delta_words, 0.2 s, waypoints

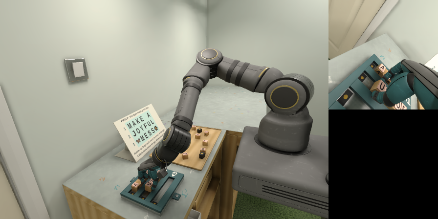R -81 417 464, -1 100 -1, -87 0 49, 11, tips 14 23 104, 13 55 105, 6 38 52. Base. Camera 452, -2 31 95, 100 7 0

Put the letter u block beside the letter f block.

R right 1 down 1 away 1 open 1t500498500i500501500m500500500 B500500500
